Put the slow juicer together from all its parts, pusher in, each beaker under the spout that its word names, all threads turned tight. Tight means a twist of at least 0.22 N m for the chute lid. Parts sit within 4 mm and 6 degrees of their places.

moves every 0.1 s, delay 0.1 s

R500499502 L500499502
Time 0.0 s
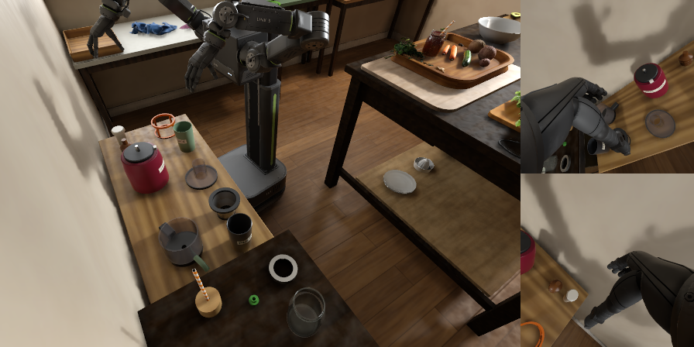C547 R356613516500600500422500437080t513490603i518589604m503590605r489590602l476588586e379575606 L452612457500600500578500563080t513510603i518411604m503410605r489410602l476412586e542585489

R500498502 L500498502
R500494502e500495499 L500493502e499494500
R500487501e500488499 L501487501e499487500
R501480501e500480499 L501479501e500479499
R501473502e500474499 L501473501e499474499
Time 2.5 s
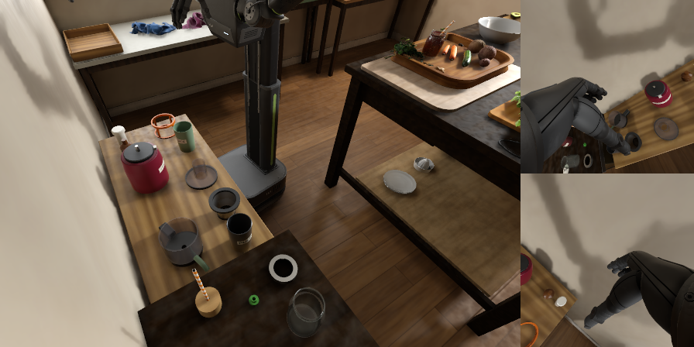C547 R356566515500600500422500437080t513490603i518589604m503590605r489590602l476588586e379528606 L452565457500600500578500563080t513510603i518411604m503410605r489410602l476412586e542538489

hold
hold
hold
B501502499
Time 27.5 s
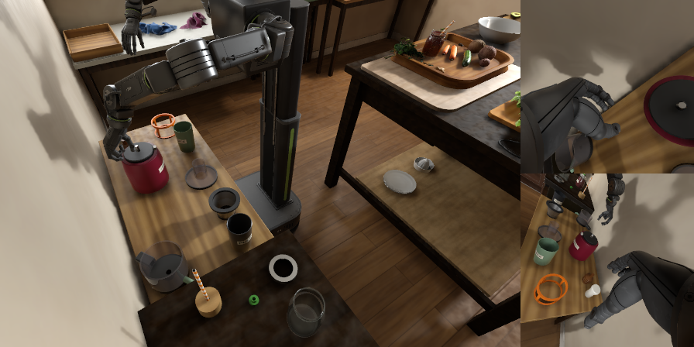C547 R367629557499599486492486401080t513490603i518589604m503590605r489590602l476588586e428577626 L388657421523597510584475549031t512482604i520439606m505439606r492466555l482467550e461573404

L516507486500526500500e521515483
L516508486501525500500t501500500i500500499e522514484
L517508486501525500500e521511486
L517508486501526500500e520507488
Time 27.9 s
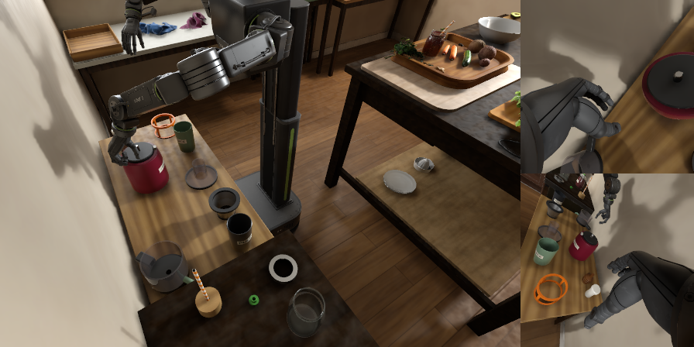C547 R367629557499599486492486401080t513490603i518589604m503590605r489590602l476588586e428577626 L393659416525597504594475524030t513482605i520440605m505440606r492467556l482467550e468577399

L517508486500526500500
L516508486500526500500
L516508486500526501500
L516508486501526501500
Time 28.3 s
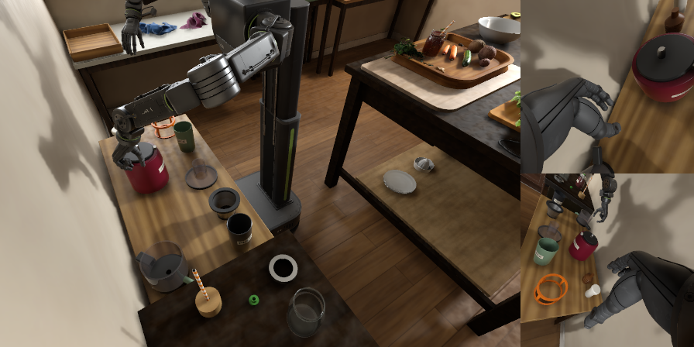C547 R367629557499599486492486401080t513490603i518589604m503590605r489590602l476588586e428577626 L397662412525597497597475496030t513482604i520440605m505440606r492467556l482467550e474579395

L517508486501526500500
L517508486501526500500
L517509486500526500500
L517508487500526500500
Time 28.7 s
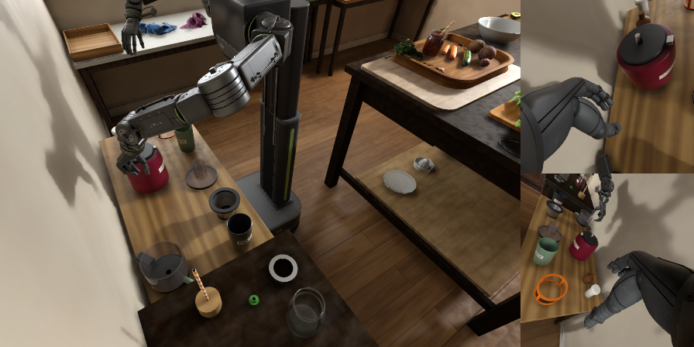C547 R367629557499599486492486401080t513490603i518589604m503590605r489590602l476588586e428577626 L402665407523597491592475469030t513482604i520440605m505440606r492467556l482467550e479584393

L516508486500526500500
L517508486500526500500
L517508486500526500500
L517508486500526500500e505510499
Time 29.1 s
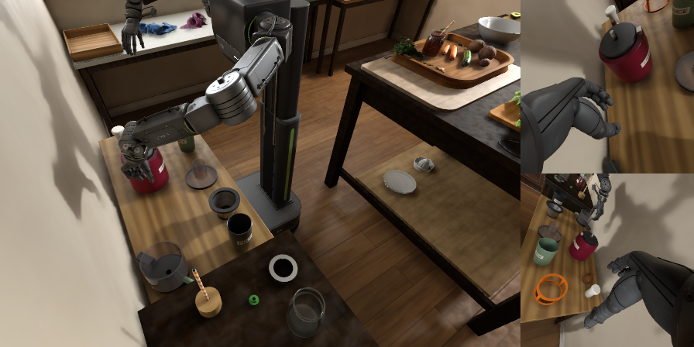C547 R367629557499599486492486401080t513490603i518589604m503590605r489590602l476588586e428577626 L407668403520597485579475445030t513482604i520440605m505440606r492467556l482467550e483588392

L517508486501526500500
L517508486501526500500
L517508486501527500500
L516508486500527500500
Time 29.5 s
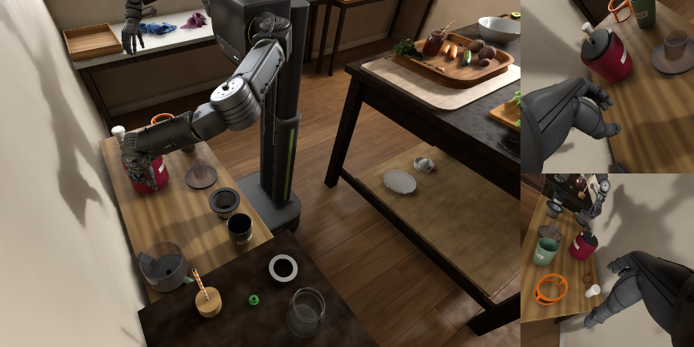C547 R367629557499599486492486401080t513490603i518589604m503590605r489590602l476588586e428577626 L412670398515597481561475424030t513482604i520440605m505440606r492467556l482467550e484591391

L517508486500526500500
L517508486500526500500
L517508486500526500500
L517509486500526500500e496506502
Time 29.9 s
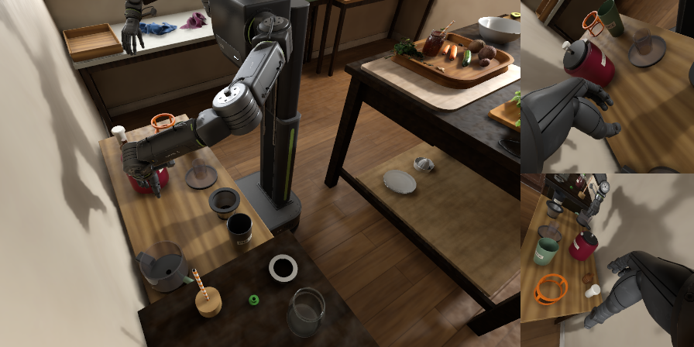C547 R367629557499599486492486401080t513490603i518589604m503590605r489590602l476588586e428577626 L416673393509597477537475410030t513482604i520440605m505440606r492467556l482467550e485594392

L516509486500526500500e495502503
L516508486500526500500e492502502
L516507486500526500500e492503502
L517508486500526500500
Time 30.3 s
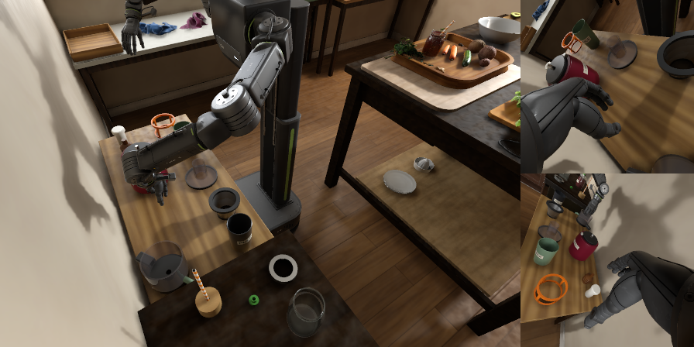C547 R367629557499599486492486401080t513490603i518589604m503590605r489590602l476588586e428577626 L421676389502597476510476403030t513482604i520440605m505440606r492467556l482467550e483595392

L517508486500526499500
L515507488500522499500
hold
hold
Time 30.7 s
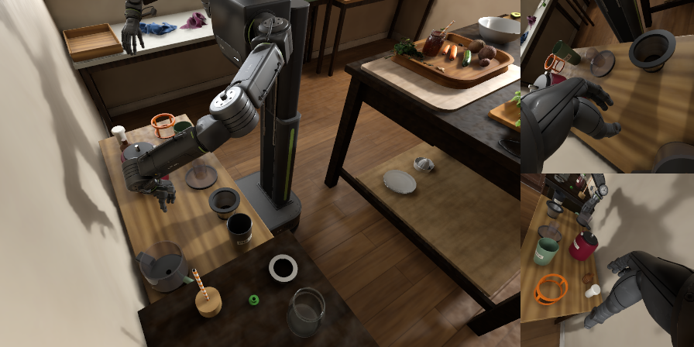C547 R367629557499599486492486401080t513490603i518589604m503590605r489590602l476588586e428577626 L425678384497597476486476404030t513482604i520440605m505440606r492467556l482467550e482597393

L502500499500502500500
hold
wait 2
B501501500
B505508500
